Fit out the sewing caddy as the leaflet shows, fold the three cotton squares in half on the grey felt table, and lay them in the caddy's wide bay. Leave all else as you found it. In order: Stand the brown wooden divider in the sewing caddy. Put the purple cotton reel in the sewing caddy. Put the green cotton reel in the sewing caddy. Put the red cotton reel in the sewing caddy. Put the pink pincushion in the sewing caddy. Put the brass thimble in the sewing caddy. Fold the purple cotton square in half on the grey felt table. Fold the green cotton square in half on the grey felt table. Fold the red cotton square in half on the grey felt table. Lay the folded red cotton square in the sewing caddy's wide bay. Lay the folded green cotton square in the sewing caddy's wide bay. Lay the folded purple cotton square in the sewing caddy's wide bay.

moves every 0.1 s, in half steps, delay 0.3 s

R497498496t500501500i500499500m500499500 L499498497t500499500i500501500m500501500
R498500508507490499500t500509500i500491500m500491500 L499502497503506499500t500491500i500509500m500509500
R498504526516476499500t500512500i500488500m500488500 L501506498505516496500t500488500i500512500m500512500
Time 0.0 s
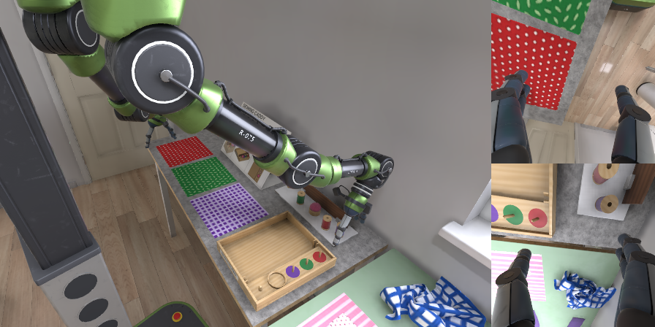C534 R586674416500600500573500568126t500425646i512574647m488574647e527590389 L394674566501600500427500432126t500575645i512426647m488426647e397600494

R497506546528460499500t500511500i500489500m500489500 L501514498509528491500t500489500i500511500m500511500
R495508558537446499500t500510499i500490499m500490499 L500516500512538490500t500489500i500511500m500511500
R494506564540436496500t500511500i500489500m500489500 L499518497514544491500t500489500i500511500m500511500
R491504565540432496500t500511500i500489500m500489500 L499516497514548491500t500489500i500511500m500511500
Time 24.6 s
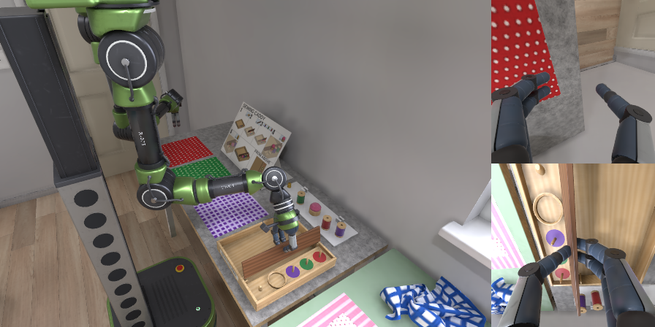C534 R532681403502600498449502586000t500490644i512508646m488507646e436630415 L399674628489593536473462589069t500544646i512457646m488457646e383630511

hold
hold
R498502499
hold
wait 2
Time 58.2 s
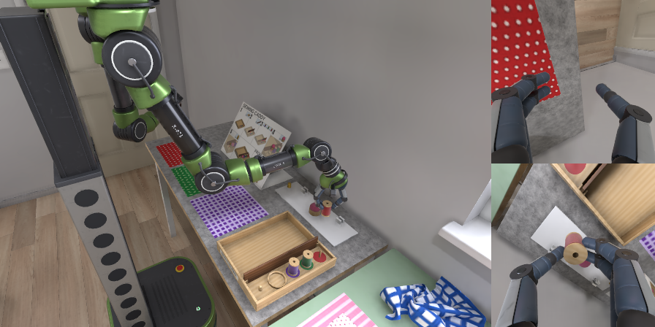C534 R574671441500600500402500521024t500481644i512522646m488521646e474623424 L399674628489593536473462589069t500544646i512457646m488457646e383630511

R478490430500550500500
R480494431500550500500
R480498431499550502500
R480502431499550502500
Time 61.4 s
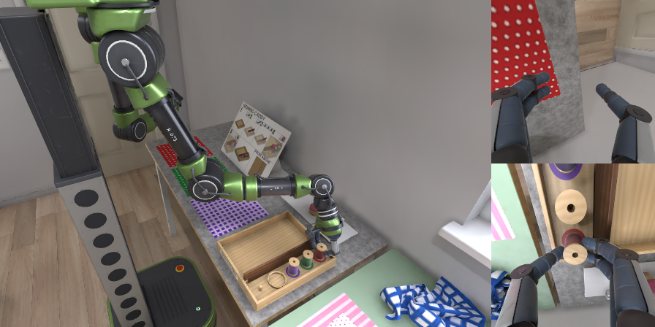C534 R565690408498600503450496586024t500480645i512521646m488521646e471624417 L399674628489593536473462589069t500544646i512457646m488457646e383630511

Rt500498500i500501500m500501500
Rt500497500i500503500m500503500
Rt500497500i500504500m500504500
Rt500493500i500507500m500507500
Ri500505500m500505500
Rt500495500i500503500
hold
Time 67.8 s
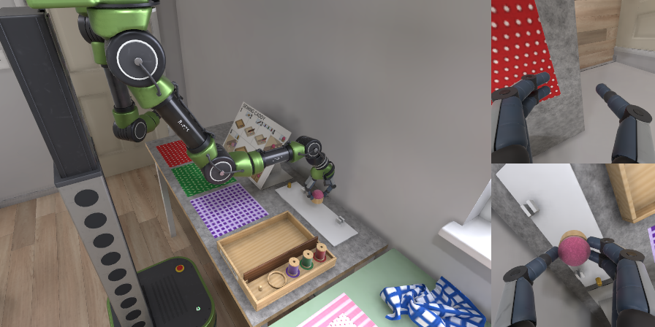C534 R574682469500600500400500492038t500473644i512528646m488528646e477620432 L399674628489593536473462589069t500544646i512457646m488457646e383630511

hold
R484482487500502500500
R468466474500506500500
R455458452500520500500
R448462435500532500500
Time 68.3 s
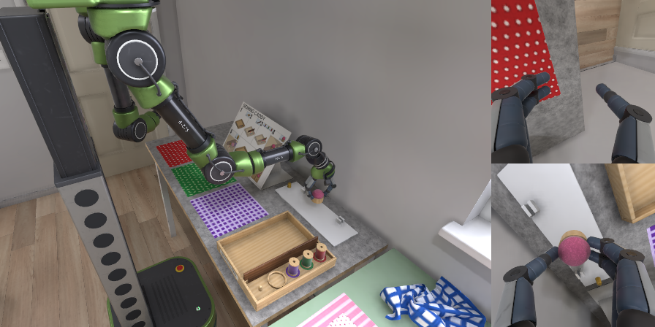C534 R574681469500600500400500492038t500473644i512528646m488528646e477620432 L399674629489593536473462589069t500544646i512457646m488457646e383630511

R449472424500544500500
R454480420500548500500
R456484421499550502500
R458486420499552502500
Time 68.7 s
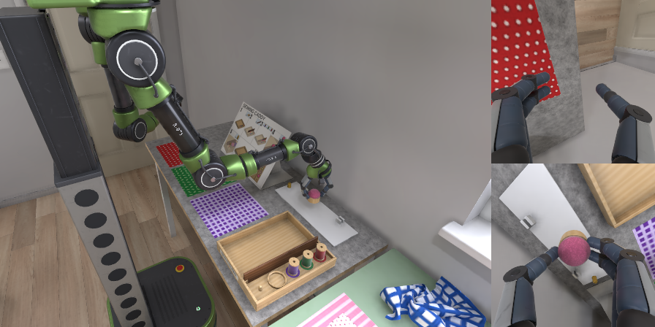C534 R567675462500600501400500503038t500473644i512528646m488528646e471623429 L399674628489593536473462589069t500544646i512457646m488457646e383630511

R457488422499552502500
R457490422500552500500
R456492423500552500500
R456492423499550502500t500521494m500482495
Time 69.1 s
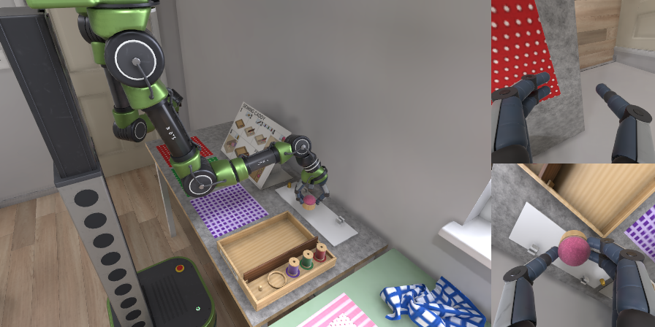C534 R560673449500600501405500530038t500473644i512528646m488528646e463626424 L399674628489593536473462589069t500544646i512457646m488457646e383630511

R460492425499550502500
R460494425499550502500
R461496428499552502500
R459498427497552501500
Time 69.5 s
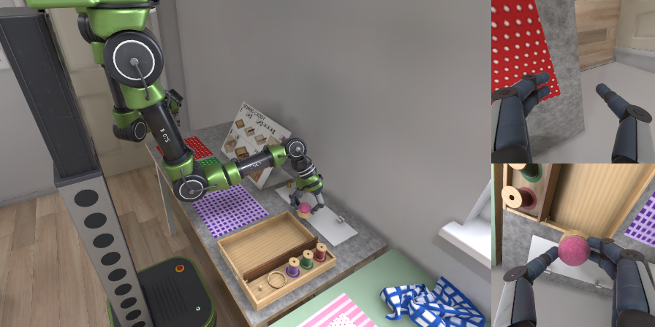C534 R553672437500600501417500556038t500472645i512528646m488527646e457628421 L399674628489593536473462589069t500544646i512457646m488457646e383630511

R461498428497552501500t500520493i500482495m500483495
R461498428498552499500
R463498429500550500500
R462498431500550500500t500520494
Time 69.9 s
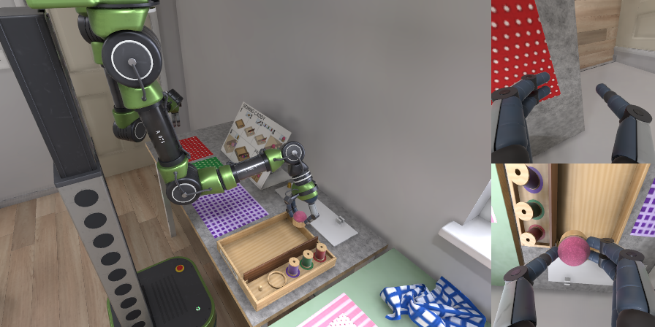C534 R547671426500600501436499577038t500472645i512528646m488527646e453629419 L399674628489593536473462589069t500544646i512457646m488457646e383630511

R462502431499550502500
R463502433499552502500
R463502431499552502500
R463502431500552500500
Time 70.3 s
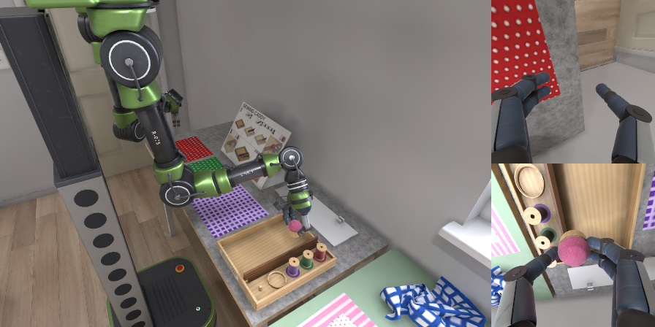C534 R541671415500600501460499592038t500472645i512528646m488527646e450629417 L399674628489593536473462589069t500544646i512457646m488457646e383630511

R463504433500550500500
R464506434499550502500
R463506436499552502500
R463510436499552502500
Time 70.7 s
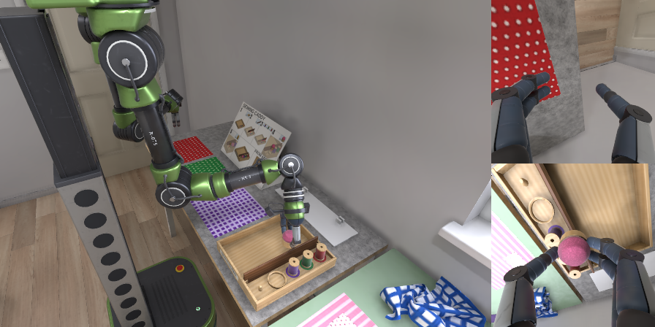C534 R535672404500600501488499599038t500472645i512528646m488527646e448630416 L399674628489593536473462589069t500544646i512457646m488457646e383630511

R463518436499550502500
R466530440499548502500
R473548452498538499500
R482566466498526499500
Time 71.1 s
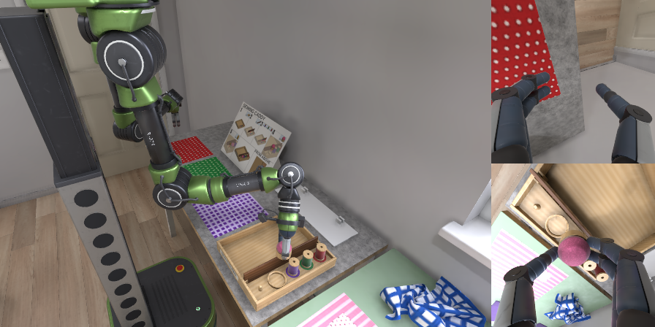C534 R530673394500600501516499599038t500472645i512528646m488527646e447630415 L399674628489593536473462589069t500544646i512457646m488457646e383630511

R488572480500514500500
R494568490
R496546498
hold
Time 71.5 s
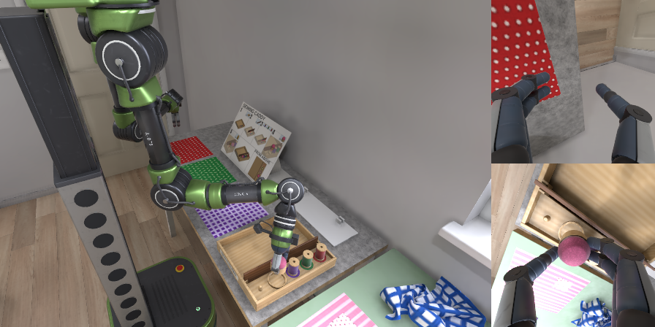C534 R526681386500600501536499593038t500472645i512528646m488527646e447630414 L399674628489593536473462589069t500544646i512457646m488457646e383630511

hold
hold
hold
R501510498497500501500
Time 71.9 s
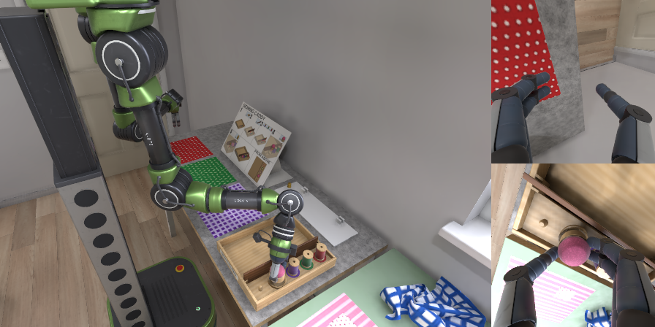C534 R525689386500600501537499593038t500472645i512528646m488527646e447630414 L399674628489593536473462589069t500544646i512457646m488457646e383630511

R503520499496502503500
R503526499
R501526498
R498520499
hold
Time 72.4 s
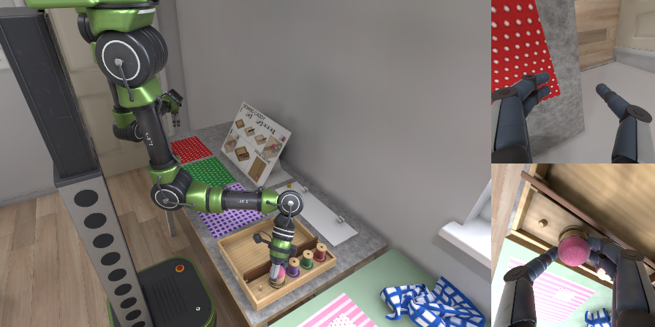C534 R525690386499600500537500593038t500472645i512528646m488527646e447630414 L399674628489593536473462589069t500544646i512457646m488457646e383630511

hold
hold
hold
Rt500515496i500486497m500487497
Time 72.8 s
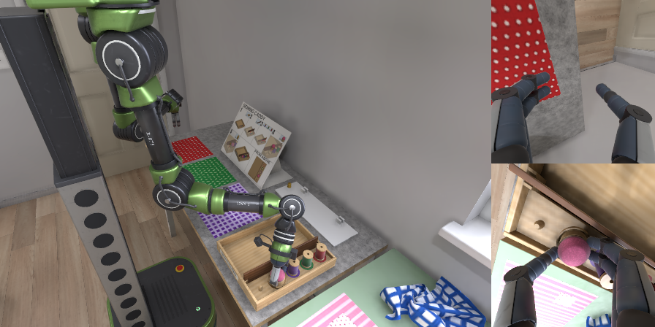C534 R526693386498600499538501593038t500472645i512528646m488527646e448630413 L399674628489593536473462589069t500544646i512457646m488457646e383630511

Rt500505499i500495499m500496499
Rt500499500i500501500m500501500
Rt500498500i500502500m500502500
Rt500498500i500503500m500503500
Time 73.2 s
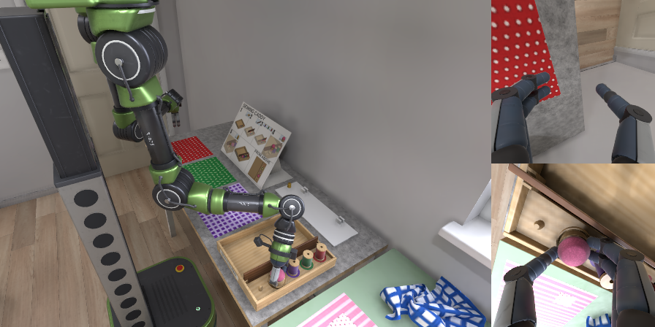C534 R526693386499600499538501593039t500472645i512528646m488527646e448630413 L399674628489593536473462589069t500544646i512457646m488457646e383630511

hold
R498496499
R498476499
R498452499500498500500t500503500i500497500m500496500
